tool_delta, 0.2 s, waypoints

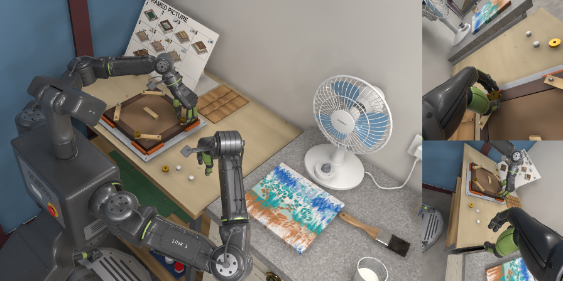R 64 994 903, 0 100 0, -27 0 96, 31, tips 15 24 124, 23 70 125, 6 70 125, -10 41 66, -21 39 59. L -11 1128 1257, -1 100 0, -86 -1 51, 17, tips 15 -29 124, 24 -60 125, 6 -61 125, -9 -41 57, -21 -40 52. Base. Camera 1191, 6 70 71, 100 -8 0

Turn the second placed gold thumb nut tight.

R500500500t500500500i501500500m499500500r500500500l499500499 L499500500500500551485t500489497i498506498m500505498r499499499l500500500 B500500500
